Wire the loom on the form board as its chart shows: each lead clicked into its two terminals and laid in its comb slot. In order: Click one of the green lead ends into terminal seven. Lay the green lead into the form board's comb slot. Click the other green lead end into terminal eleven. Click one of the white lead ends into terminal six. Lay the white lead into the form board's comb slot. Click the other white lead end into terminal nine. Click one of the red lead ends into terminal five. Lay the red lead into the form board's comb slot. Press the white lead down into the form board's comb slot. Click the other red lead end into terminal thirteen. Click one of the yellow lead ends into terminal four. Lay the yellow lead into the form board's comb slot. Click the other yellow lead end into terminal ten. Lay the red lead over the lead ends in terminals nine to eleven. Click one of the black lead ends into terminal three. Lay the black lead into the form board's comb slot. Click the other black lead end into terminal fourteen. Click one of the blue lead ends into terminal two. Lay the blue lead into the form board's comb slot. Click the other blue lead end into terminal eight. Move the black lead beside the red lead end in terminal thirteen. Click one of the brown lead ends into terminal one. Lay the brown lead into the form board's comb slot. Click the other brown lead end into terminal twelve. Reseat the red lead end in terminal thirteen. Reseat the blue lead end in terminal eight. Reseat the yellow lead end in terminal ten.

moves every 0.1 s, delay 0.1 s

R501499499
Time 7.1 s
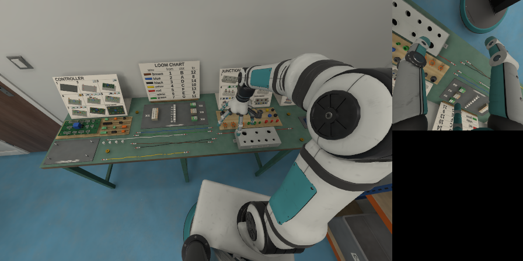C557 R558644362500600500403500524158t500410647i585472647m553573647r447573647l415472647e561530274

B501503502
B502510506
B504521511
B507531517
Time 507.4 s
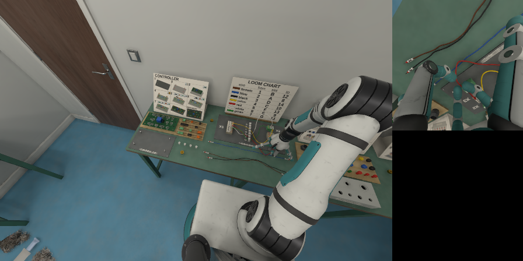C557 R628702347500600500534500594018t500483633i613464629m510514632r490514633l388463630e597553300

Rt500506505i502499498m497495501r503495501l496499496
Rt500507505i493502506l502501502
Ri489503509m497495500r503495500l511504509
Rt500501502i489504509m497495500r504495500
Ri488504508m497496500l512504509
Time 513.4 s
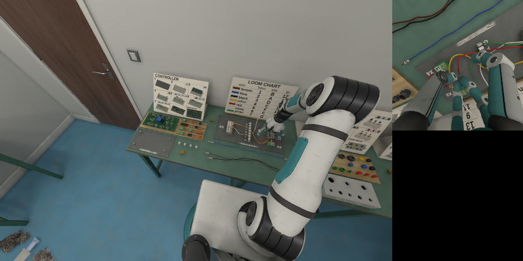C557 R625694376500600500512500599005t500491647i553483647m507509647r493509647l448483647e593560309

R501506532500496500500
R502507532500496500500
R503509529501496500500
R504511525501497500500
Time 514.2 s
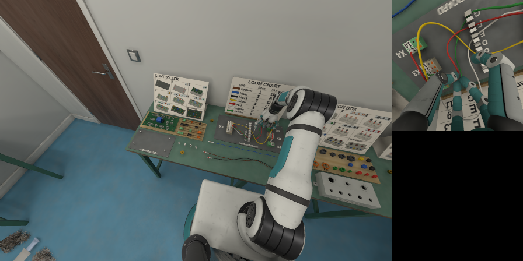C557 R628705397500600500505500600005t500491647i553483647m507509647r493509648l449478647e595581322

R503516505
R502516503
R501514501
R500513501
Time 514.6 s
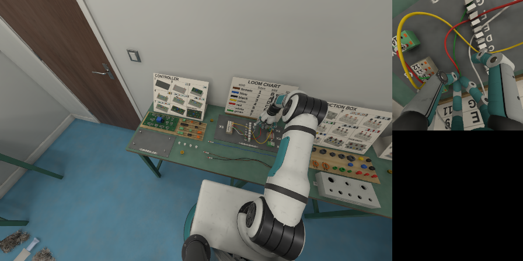C557 R629711398501600500505500600005t500491647i553483647m507509647r493508647l449474646e596587324

R500515500
R500514501
R500513501501498501500l501510501
R499515500l502511501
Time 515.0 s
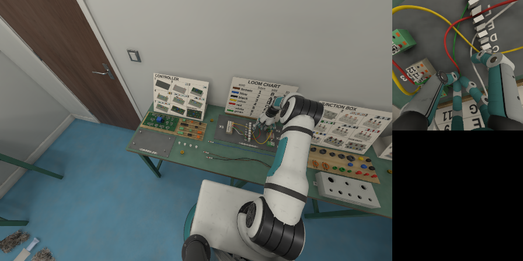C557 R629715399502600499505501600005t500491647i553483647m507509647r493508647l450471645e596590326

Rl504511502
R498512499l503508502
hold
hold
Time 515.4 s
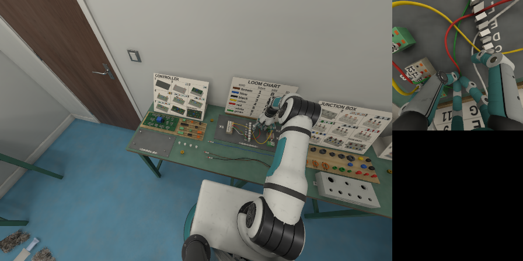C557 R630715399504600498505501600005t500491647i553483647m507509647r493508647l451469644e596591326

hold
Rl502509503
hold
R498507498502500505500l501507502
R498501498502501505500
R499496498502502505500
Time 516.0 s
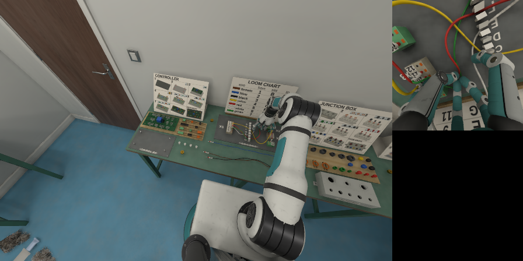C557 R629715399503600498505502600005t500491647i553483647m507509647r493508647l450470644e595590326

R500491498502502504500
R501486497502502503500
R503482497502503502500l501505501
R505479497501504501500
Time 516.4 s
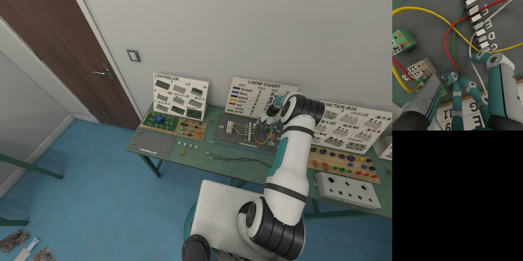C557 R629711398500600500509500600004t500492647i553483647m507509647r493508647l451474645e596586323

R505478495500504500500
R505476494500504500500
R504475492500505501500
R500477487500506501500
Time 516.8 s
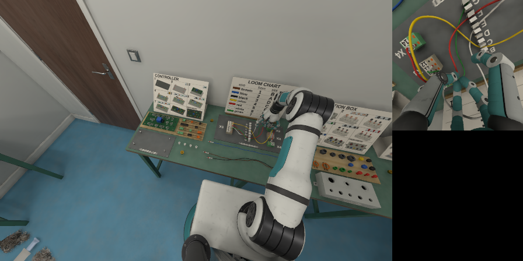C557 R631700396500600500516500599004t500492647i553483647m507509647r493508647l452476646e596579320

R495480482500505500500
R490484479500505500500
R487488479500506500500
R484492482500506500500
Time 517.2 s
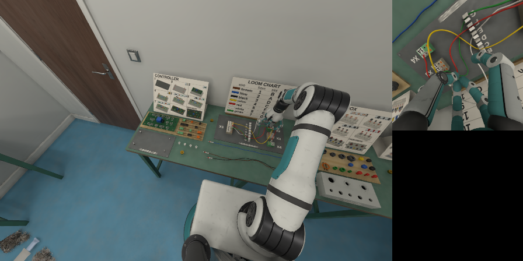C557 R628693388500600501525499597004t500492647i553483647m507509647r493508647l452476646e594568315

R481496485499505500500
R479498487499504500500
R479499487500504500500
R486499491500503500500
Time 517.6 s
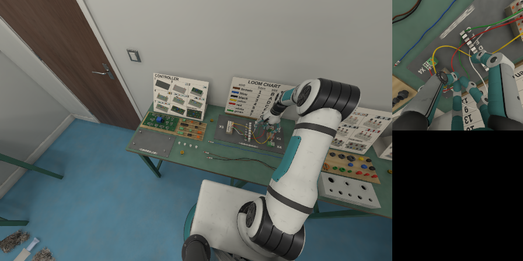C557 R621692383500600500530500595004t500492647i553483647m507509647r493508647l452476646e590561312

R494500495
R500499499500501501500
R501499499
hold
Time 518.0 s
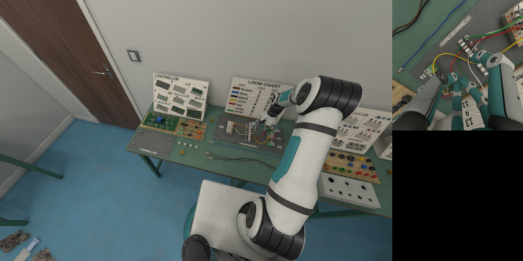C557 R618692382500600500533500594004t500492647i553483647m507509647r493508647l452476646e589561312

Rt500496500i510497501m499500497r501500497l490498502
R496492496500502500500t500480499i558481485m500501482r500501482l439488486
R492482491500504500500t500467497i558481482m503505486r497506486l437488482
R485480483500506500500t500476493l455491481
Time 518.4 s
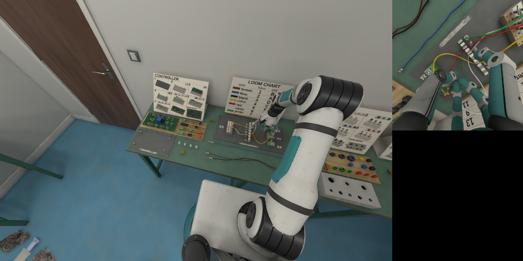C557 R617690381500600500535500594011t500480647i588471645m507507636r493507637l416469645e588558310

R479485476500508500500t500492490
R474491472500508500500t500505489
R472494470500508500500t500509492
R480496478500506500500t500510496
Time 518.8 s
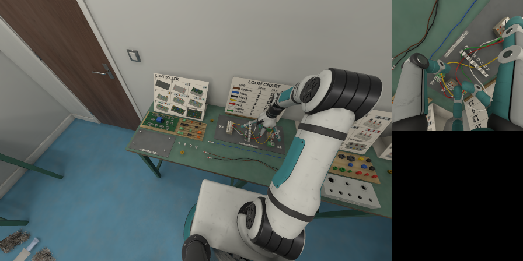C557 R607685371500600500545500589028t500467635i612463630m510513632r490514633l388463630e582548302

R492498490t500508499
Rt500507500
Rt500506500
Rt500505500
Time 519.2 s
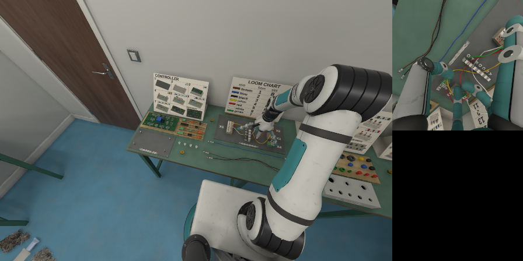C557 R604684367500600500548500588021t500478633i612463630m510513632r490514633l388463629e581547301

Rt500502499m499499499r501498499
R494500495t500501500m500501500r500499500
R475505488500499500500m499500500
R457509481500497500500t500505497i497501502m498497498r503497497l503501502
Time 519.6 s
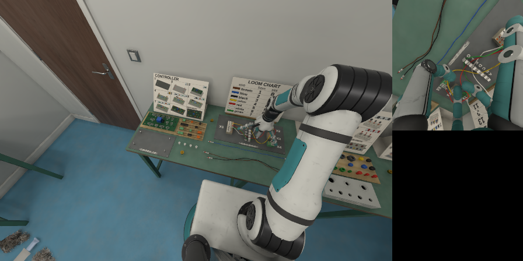C557 R599685365500600500548500588018t500481632i612463630m509513632r490513632l388463629e579546300

R449510477500494500500t500509494i494502505m496493495r505494494l506502505
R449510476500493500500t500501501i501500499m501501501r499501501l499500499
R450511476500492501500
R450511477500492501500
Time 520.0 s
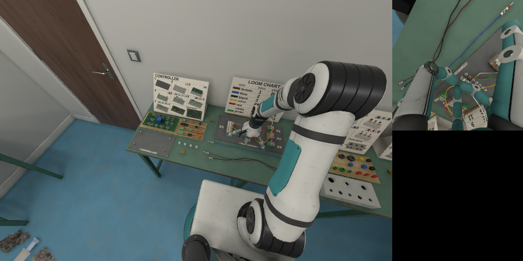C557 R578690355500600500539500592014t500485631i611464631m509512631r491512631l389464631e570543299

R451512477500492501500t500498501
R453514478500492501500
R457518480500492501500
R463523482500493501500
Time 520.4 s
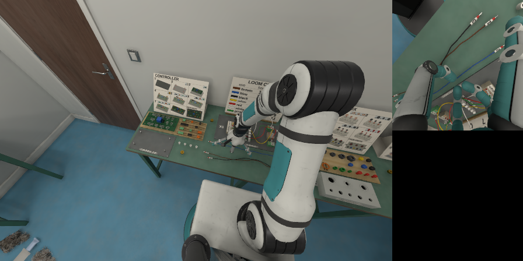C557 R559696347500600500529500596017t500483632i612464629m510513632r490513633l388464629e560543300

R468527484500494501500
R472528487500494500500
R480527490500495500500
R488522493500497501500
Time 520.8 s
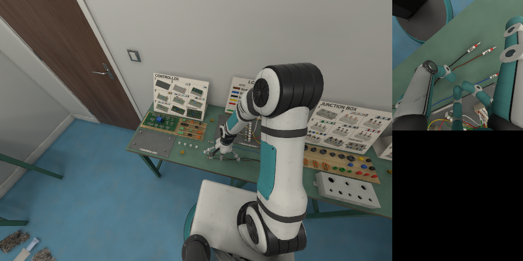C557 R546707341501600500520500598018t500483633i612464629m510513632r490513633l388464629e551550307

R495511496
R499502498
hold
hold
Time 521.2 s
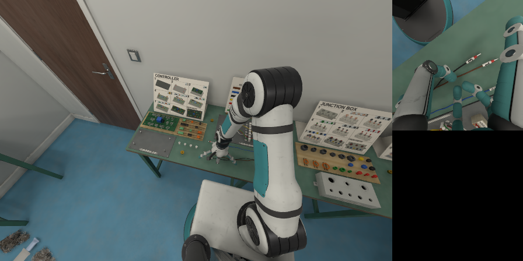C557 R544712340500600500519500598018t500483633i612464629m510513632r490513633l388464629e550552309

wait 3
R501499499
hold
hold
R492507500500497500500
R482514501500494500500
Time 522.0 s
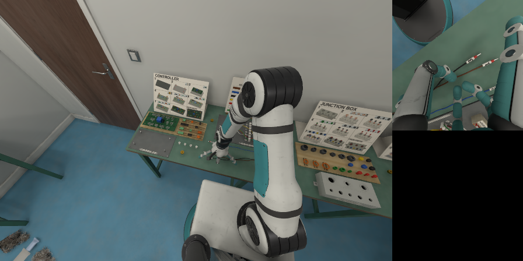C557 R544712340500600500518500598018t500483633i612464629m510513632r490513633l388464629e549553310

R478517502500493500500
R481515502501493500500
R487513500501495500500
R493511499
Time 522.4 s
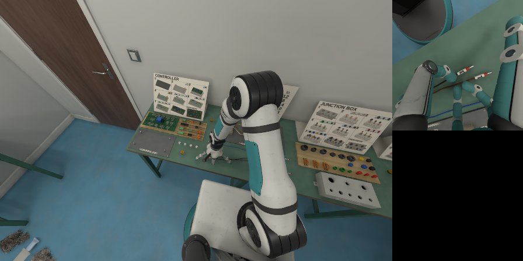C557 R535719341500600500508500600018t500483633i612464629m510513632r490513633l388464629e543559314

R498509499
R500509499
R501507499
R501504499
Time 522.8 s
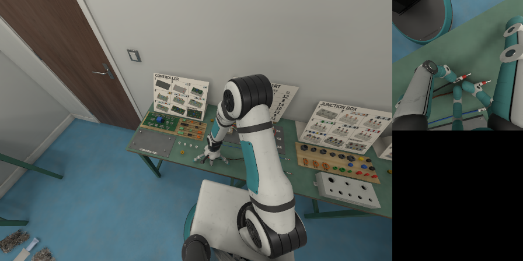C557 R534724341500600500507500600018t500483633i612464629m510513632r490513633l388464629e541563316

R501502499
R500503499
hold
hold
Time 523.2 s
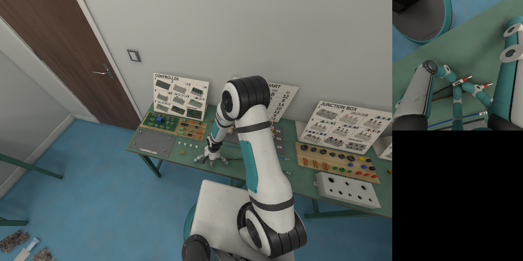C557 R534725341500600501507499600017t500483632i612464629m509513632r490513633l388464629e541564317

hold
Rr501500500
Rt500504500m498498501r503497500
Rm498497501
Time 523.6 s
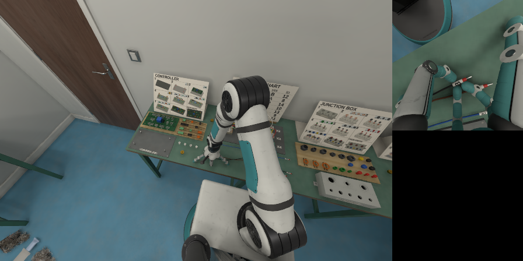C557 R534725341500600501507499600017t500483632i612464629m509513632r490513632l388464629e541564317

Rt500505500m497497500r503496500
Rt500504500m497496500r503496500
Rt500504500m497496500r503496500
Rt500504500m497496500r503496500
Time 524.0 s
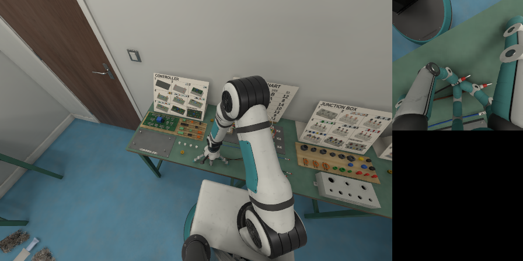C557 R534725341500600501507499600006t500489632i612464629m507509633r493509633l388464629e541564317

Rt500499500m500501500r504496500
Rt500501498m498499498r502499498
R501501497t500504497i496501503m497497497r503498497l504501503
R501497498i494502505r502499497l506502505
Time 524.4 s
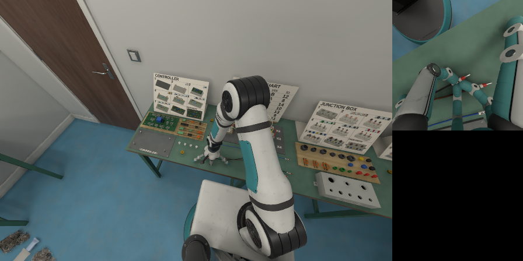C557 R534725341500600501507499600005t500489632i612464630m507508633r494507633l388464629e541564317

R501493498t500503498i494502505r502498498l506502505
R501490499i494502504l506502504
R501487499i494502504r503497497l506502505
R502481500499504500500i495502504l505502504
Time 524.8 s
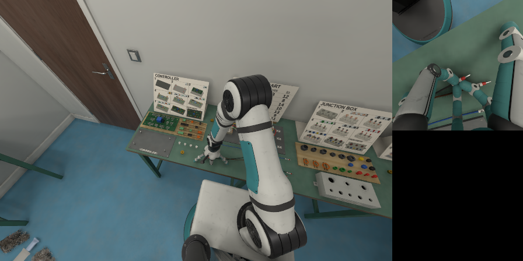C557 R534722341500600500507500600004t500490632i604466635m507508633r493508633l396466635e542561314

R503473503499510500500l505501503
R505465504499520499500i496501503l507502504
R506462506499528499500i495501503
R509466510499532499500t500502499i494502504
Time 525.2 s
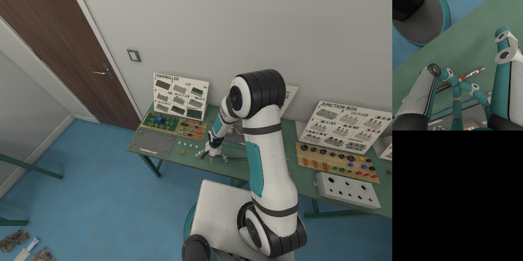C557 R535708343501600499534501594004t500490632i599468640m507508633r493507633l403468640e546551307

R513473515499533498500r503498497l503501502
R517482522498533498500
R520490527498533499500i498501501r503498498l502501502
R524498530498533500500
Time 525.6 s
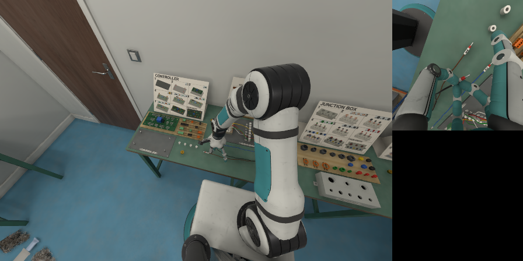C557 R541700351502600496570501571004t500490632i595469642m507508633r493508633l406469642e551549306

R526502532499533500500
R526506532499533499500
R525509531499532499500
R524514529499532500500
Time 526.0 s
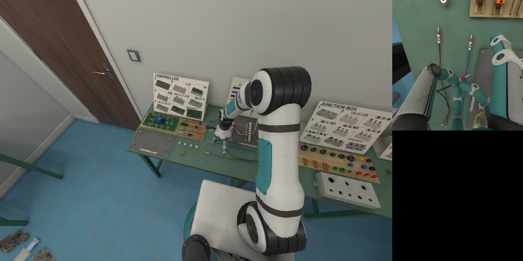C557 R552702367499600493597502523004t500490632i594470643m507508633r493508633l406470643e557556313

R522520527499532501500
R520525524499532501500
R518527521499530500500
R514525516499523500500
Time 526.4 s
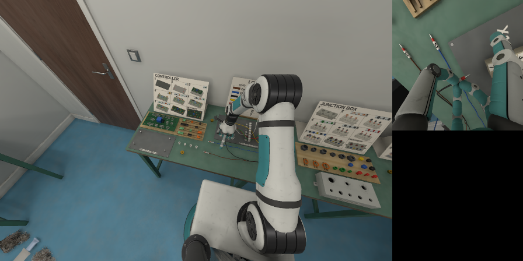C557 R560711377495600492598503481004t500490632i594470643m507508633r493508633l406470643e563568322

R509521510500515500500
R504512504501507500500
hold
hold
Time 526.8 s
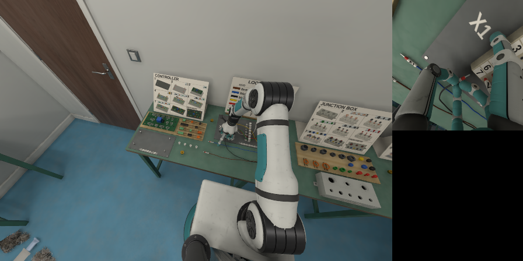C557 R563719381493599492593503462004t500490632i594470643m507508633r493508633l406470643e565574325

hold
R503498502i501499500l499500499
R504498505i504498498l496499497
R504498506i506498497l494498496
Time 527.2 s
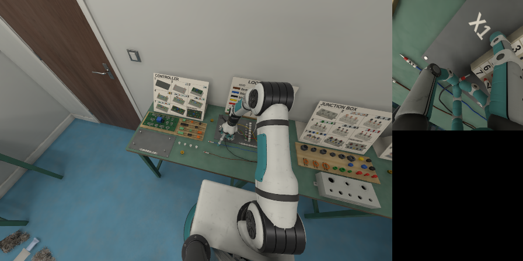C557 R563719382494600492593503463004t500490632i595469643m507508633r493508633l406470643e565574326

R502499504i506498496l494498496
R501498502l495498497
R501497502500500499500t500503498i503499498
R500495503498500494500r503497497
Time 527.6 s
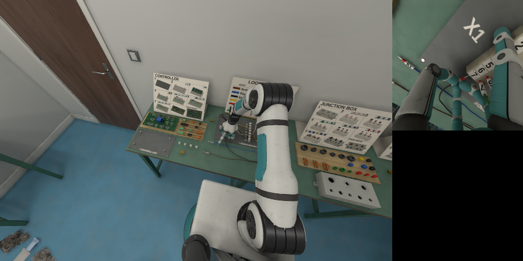C557 R564719383494599492593503463004t500490632i601467639m506508633r493507633l399467639e565575326

R499494504495499487500
R497494505494499484500t500504498i499500500r504497497l501500501
R496495505494499483500t500505497m497495496r504497497l502501501
R496496505495499482500t500505496i497501502m497494495l503501502
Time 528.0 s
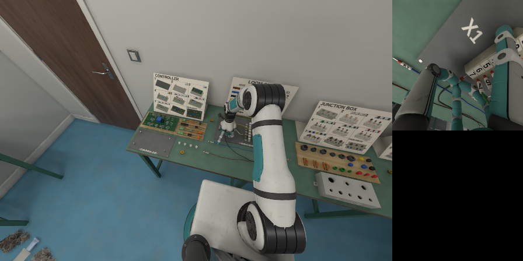C557 R564717384511598485592484464004t500490632i601467638m505510634r493507632l399467638e558579328

R496497506496499483500t500506495i496501503r505496496l504501502
R496497506497499485500i495502503m497492494l504501502
R497497506499499488500t500507495l504501503
R499496505500499493500t500507494i496501502m497492494r506495495l504501503
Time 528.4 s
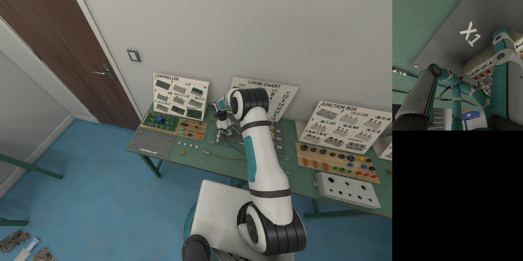C557 R562716387534592479586461466003t500491632i597468641m505508633r493507632l403468641e551585330

R501496503501499497500t500508494i496501502l505502503
R502496503502499499500t500507495i495502503
R502496503503499499500t500505496m497497497r505496497
R502496503503499499500i497501502m497497496l503501501
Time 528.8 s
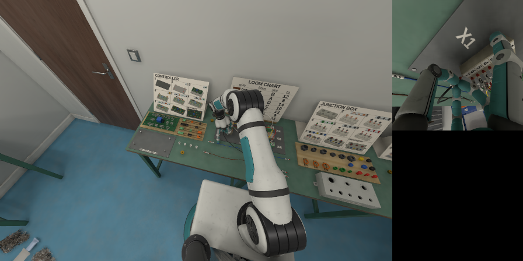C557 R563715388538591481584458467002t500491633i592470644m505506632r493507632l408470644e550585329

R502496504t500506495r506496496
R502498504501500500500m496496496
R502499503501500500500
Rr506495496
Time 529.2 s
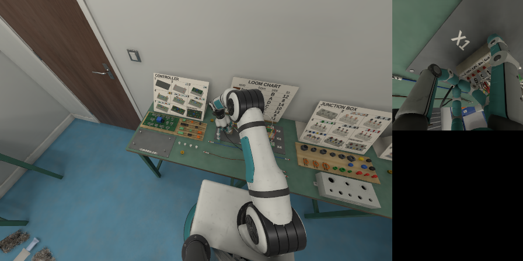C557 R563714391539591484584458466002t500491633i590471645m505505632r492508633l411471645e550585329

R501499500
hold
hold
hold
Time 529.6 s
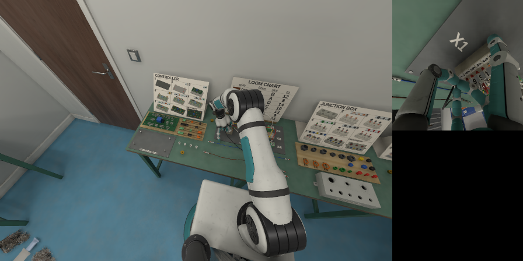C557 R563714391539591484584458466001t500491633i590471645m504504631r492508634l411471645e550585329

R500497495
R499494492m498499498
R498487493500499501500t500504497m498500499r505495496
R499481497500497503500
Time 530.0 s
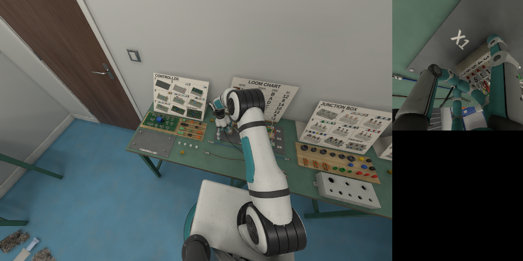C557 R563712389538591484585459466001t500491633i590471645m505504631r493508634l411471645e550581328

R500478501499490510500t500505496m498499498r505494495
R502479506497484518500m497499498
R506486515494480522500t500506495m497498497r505493494
R510494524492479523500t500507494m496497496r506492493
